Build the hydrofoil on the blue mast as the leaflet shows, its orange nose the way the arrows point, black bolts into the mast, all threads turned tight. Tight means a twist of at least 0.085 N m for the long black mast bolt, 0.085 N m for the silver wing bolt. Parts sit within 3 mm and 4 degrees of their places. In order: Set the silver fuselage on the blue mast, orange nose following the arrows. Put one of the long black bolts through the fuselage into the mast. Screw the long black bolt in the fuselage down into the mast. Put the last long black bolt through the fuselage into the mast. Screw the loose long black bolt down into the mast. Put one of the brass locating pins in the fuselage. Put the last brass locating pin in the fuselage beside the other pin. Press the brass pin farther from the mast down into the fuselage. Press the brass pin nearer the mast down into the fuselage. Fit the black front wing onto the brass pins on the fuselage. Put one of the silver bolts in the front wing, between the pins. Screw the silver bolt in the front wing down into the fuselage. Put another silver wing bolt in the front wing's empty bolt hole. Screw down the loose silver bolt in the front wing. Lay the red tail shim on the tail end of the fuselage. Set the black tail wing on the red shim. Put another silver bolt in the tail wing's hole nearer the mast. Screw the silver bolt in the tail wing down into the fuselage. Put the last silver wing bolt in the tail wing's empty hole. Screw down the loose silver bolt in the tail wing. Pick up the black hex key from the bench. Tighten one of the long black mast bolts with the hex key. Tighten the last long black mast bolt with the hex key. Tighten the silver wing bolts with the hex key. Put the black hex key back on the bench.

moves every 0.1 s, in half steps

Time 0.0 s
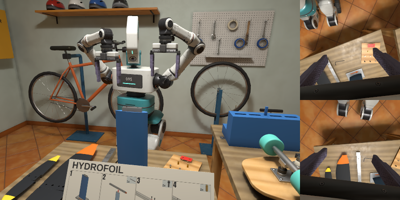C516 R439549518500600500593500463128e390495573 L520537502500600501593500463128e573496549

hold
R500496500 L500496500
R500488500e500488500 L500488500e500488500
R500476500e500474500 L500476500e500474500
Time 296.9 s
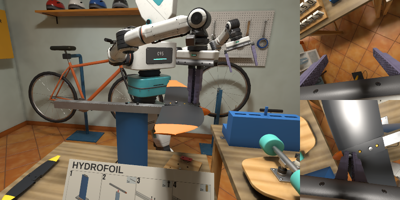C516 R539545403500600500427500568009e477493444 L641529527526594478412533534128e622496611

R503500505500620500500
R503500505500620500510
R503500503502620499507
R503500503501602498500
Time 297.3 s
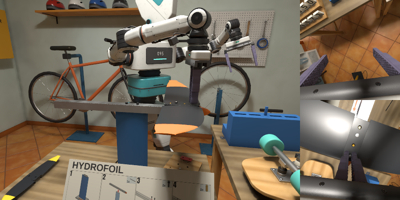C516 R539545404500600500507500600012e477492444 L641529527526594478412533534128e621496611

R503500503500520500500
R498500499500432500500
R498500499502388501500
R498500499502380501500
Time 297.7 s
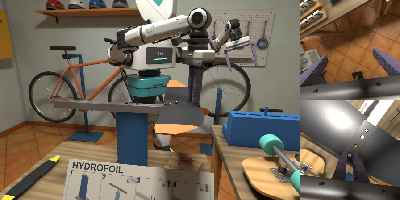C516 R539545404500600500459500591016e478493444 L641529527526594478412533534128e622496611

R502500501500380500500
R502500501500380500500
R500500500500380500500
R500500500501380498500
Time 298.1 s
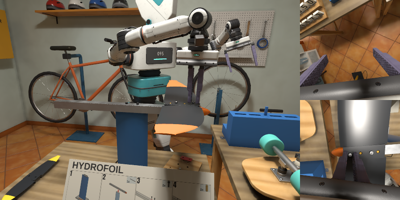C516 R539545404500600500403500525016e478493444 L641529527526594478412533534128e622496611

R500500500501380498500
R498500499500380500500
R498500499500380500500
R500500500500380500500
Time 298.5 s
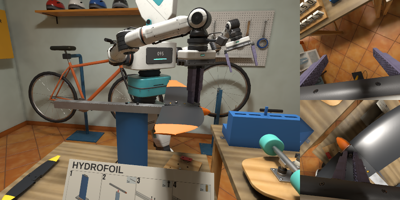C516 R539545404500600500420500440016e478494444 L641529527526594478412533534128e622496611

R500500500500380500500
R502500501500380500500
R500500500500380500500
R500500500500380500500
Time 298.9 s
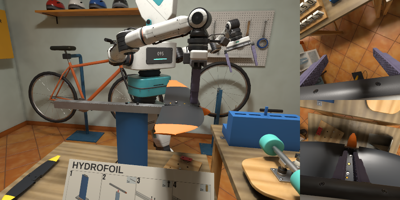C516 R539545404500600500497500400016e478494444 L641529527526594478412533534128e622496611

R500500500500380500500
R500502500500380500500
R500502500500380500500
R501500498502380501500
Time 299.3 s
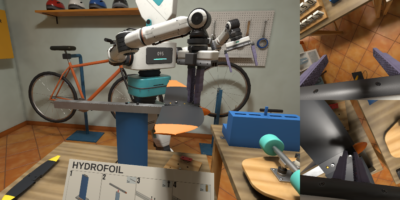C516 R539545404500600500576500436016e477495444 L641529527526594478412533534128e622496611

R500498500502380501500
R500500500500380500500
R500500500500380500500
R500500500500380500484
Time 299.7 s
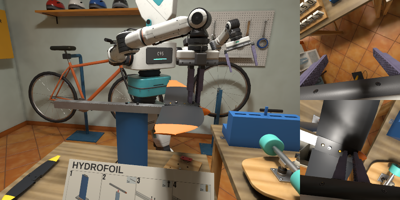C516 R539545404500600500598500520016e478495444 L641529527526594478412533534128e622496611

R500500500500380500500
R500500500500388500500
R502500501500430500500
R502500501500476500500
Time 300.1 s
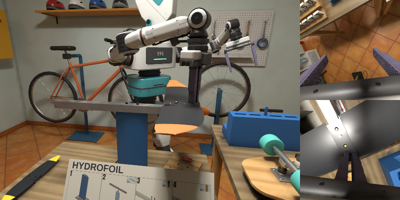C516 R539545404499600500566501575008e478495444 L641529527526594478412533534128e621496611

hold
hold
hold
hold
